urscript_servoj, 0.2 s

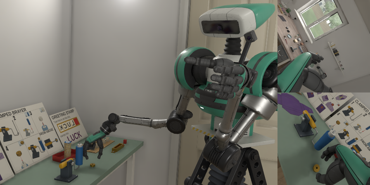R joints -8 20 46 82 41 -58 -35, 322 -594 55, 2 1 -100, 96 -28 1, 45, tips 15 17 124, 24 77 125, 6 77 125, -10 40 66, -21 40 59. L joints 30 -11 28 136 -11 -63 84, 475 420 608, 98 -9 15, -11 -98 14, 96, tips 15 12 123, 21 -106 124, 4 -106 125, -13 -107 122, -28 -104 102. Torso joints 438. Base. Camera 945 1005 658, -47 -87 -15, -88 47 5
servoj([-0.1466, 0.3491, 0.7947, 1.4253, 0.7238, -1.0179, -0.6148]) # right
rq_move(135) # right
set_thumb([0.015, 0.017, 0.124]) # right
set_index([0.024, 0.077, 0.125]) # right
set_middle([0.006, 0.077, 0.125]) # right
set_ring([-0.010, 0.040, 0.066]) # right
set_little([-0.021, 0.040, 0.059]) # right
servoj([0.5179, -0.1890, 0.4804, 2.3783, -0.1840, -1.1079, 1.4615]) # left
rq_move(0) # left
set_thumb([0.015, 0.012, 0.123]) # left
set_index([0.021, -0.106, 0.124]) # left
set_middle([0.004, -0.106, 0.125]) # left
set_ring([-0.013, -0.107, 0.122]) # left
set_little([-0.028, -0.104, 0.102]) # left
set_torso([0.438])
set_base([0.000, 0.000, 0.0000])

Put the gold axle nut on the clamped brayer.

servoj([-0.1478, 0.3455, 0.7941, 1.4193, 0.7249, -1.0079, -0.6207]) # right
rq_move(189) # right
set_thumb([0.016, 0.038, 0.120]) # right
set_index([0.023, 0.066, 0.124]) # right
set_middle([0.006, 0.067, 0.123]) # right
set_ring([-0.010, 0.040, 0.064]) # right
set_little([-0.021, 0.040, 0.058]) # right
set_base([0.000, 0.000, 0.0001])
